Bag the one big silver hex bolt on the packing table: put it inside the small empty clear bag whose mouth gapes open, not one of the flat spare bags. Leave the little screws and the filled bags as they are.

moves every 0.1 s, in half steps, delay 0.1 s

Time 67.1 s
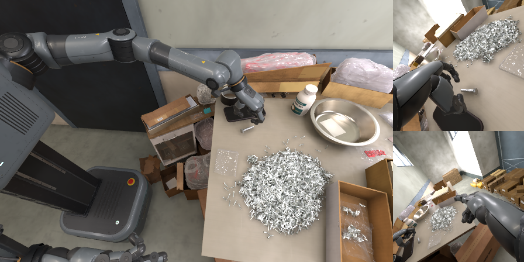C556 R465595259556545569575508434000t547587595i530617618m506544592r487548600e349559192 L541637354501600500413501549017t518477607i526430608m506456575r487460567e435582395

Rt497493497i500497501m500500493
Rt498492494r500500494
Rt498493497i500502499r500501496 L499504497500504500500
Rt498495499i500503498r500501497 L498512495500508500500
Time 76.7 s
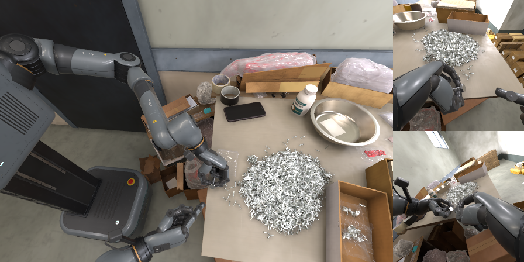C556 R481640278522537590597500476000t535577595i529607623m506540565r487538560e386577199 L505648295486582444403477490000t518466607i525446609m506455564r486457556e431601391

hold
hold
L501498503
L501496504
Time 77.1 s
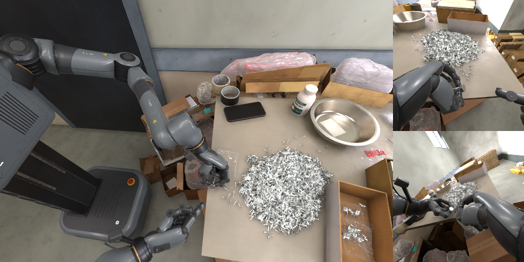C556 R481640278522537590597500476000t535577595i529607623m506540565r487538560e386577199 L505648295486582444403477490000t518466607i525446609m506455564r486457556e431601391

L501494504
L501494503
hold
hold
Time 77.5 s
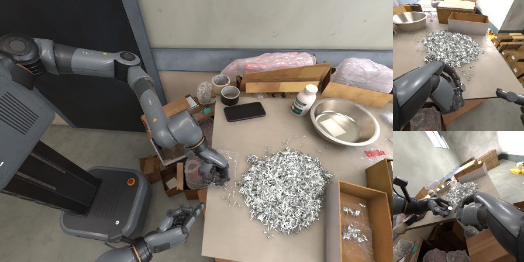C556 R481640278522537590597500476000t535577595i529607623m506540565r487538560e386577199 L506647296486582444403477490000t518466607i525446609m506455564r486457556e431601392

L499500502
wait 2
L501498503
L504498506
L505498510503500499500
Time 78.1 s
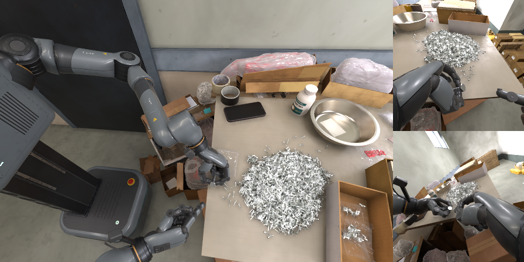C556 R481640278522537590597500476000t535577595i529607623m506540565r487538560e386577199 L506647296486582444403477490000t518466607i525446609m506455564r486457556e431601392

L504500512507500498500
L502502507514500496500
L501502503521500495500
L498504499528500493500e514480477
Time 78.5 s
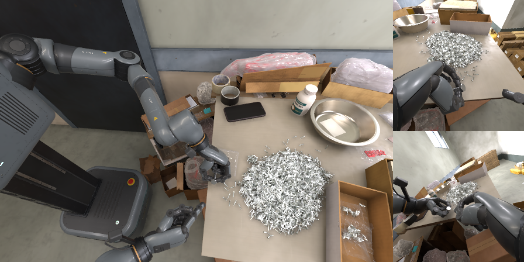C556 R481640278522537590597500476000t535577595i529607623m506540565r487538560e386577199 L507647298487585449403479489000t518466607i525446609m506455564r486457556e431600392

L499504497530500493500
L499506497530500493500
L499506497528500493500
L499506497528500493500
